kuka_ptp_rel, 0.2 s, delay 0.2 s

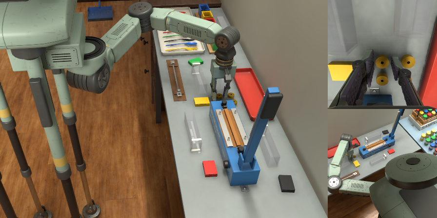R joints -63 97 86 106 82 93 46, 704 77 22, 0 0 -100, 100 -1 0, 32. Torso joints 585. Base. Camera 354 -1019 921, 9 75 -66, 99 -11 1

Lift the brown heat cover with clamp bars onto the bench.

PTP_REL {A1 0.27, A2 2.43, A3 -2.85, A4 -1.28, A5 -2.99, A6 2.23, A7 -0.69}
